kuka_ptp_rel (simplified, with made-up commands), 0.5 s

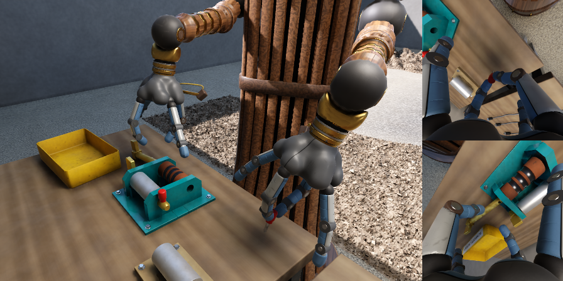R joints 9 -30 -2 118 -6 -76 23, 356 -292 116, 19 -11 -98, 85 -49 22, 56, tips 0 -38 178, 142 0 162, 0 37 179, -140 0 163. L joints 5 -8 -13 95 19 -76 -27, 504 74 84, 14 -36 -92, -83 46 -31, 10, tips 0 14 177, 115 0 177, 0 -16 178, -116 0 177. Torso joints 700. Base. Camera 984 136 482, -82 -34 -45, -38 92 -1

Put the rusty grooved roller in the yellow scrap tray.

R: PTP_REL {A1 -3.02, A2 5.97, A3 -16.71, A4 -9.83, A5 -22.21, A6 -0.31, A7 23.00}
R: GRIP(59.4)
R: SET_index({index_x 3.6, index_y 0.0, index_z -2.8})
R: SET_ring({ring_x -2.0, ring_y 0.0, ring_z -1.9})
L: PTP_REL {A1 -0.01, A2 -0.05, A3 -0.01, A4 0.10, A5 -0.03, A6 -0.03, A7 0.03}
L: GRIP(0.3)
